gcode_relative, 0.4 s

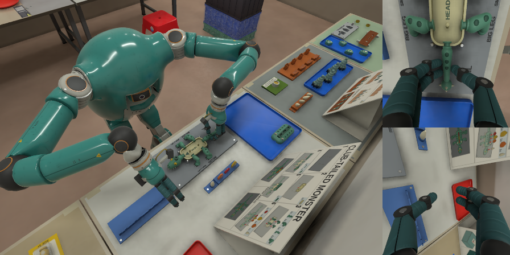R 597 -192 131, 61 18 -78, 79 -8 60, 36, tips 0 -27 145, 12 27 146, -12 27 146. L 467 115 39, 4 -13 -99, -100 3 -4, 16, tips 0 18 145, 12 -17 147, -12 -14 147. Base. Camera 795 -324 777, -44 42 -79, 67 74 3

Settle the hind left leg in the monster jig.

T1 G91 G1 X-23.9 Y66.5 Z-6.6 A-12.3 B12.7 C21.4 S30.7
T1 M100 (thumb) 0.0 1.0 0.7
T2 G91 G1 X15.0 Y18.6 Z41.7 A-0.3 B-5.5 C0.5 S24.2
T2 M100 (thumb) 0.0 1.4 0.0
T2 M100 (index) 0.0 -1.5 0.0
T2 M100 (middle) 0.0 -4.3 0.0
